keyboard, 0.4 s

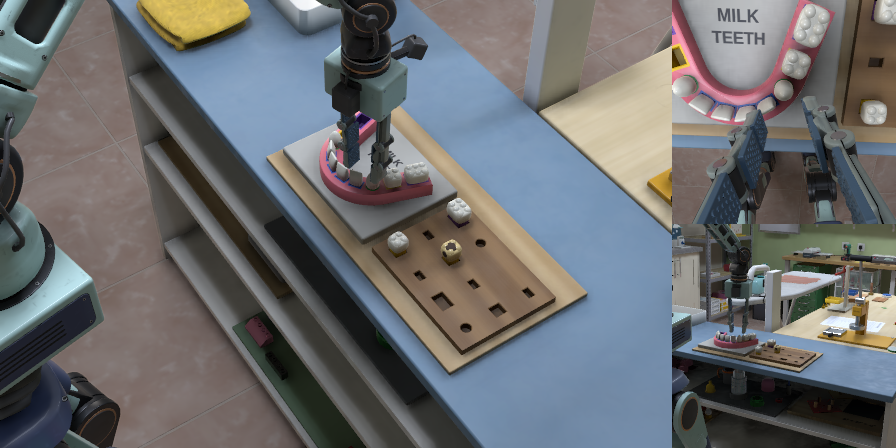R 19 1129 1094, 0 100 1, 77 1 -64, 36. Base. Camera 1239, -1 76 65, 100 2 0

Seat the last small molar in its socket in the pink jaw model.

> d32 f11 s70 e9
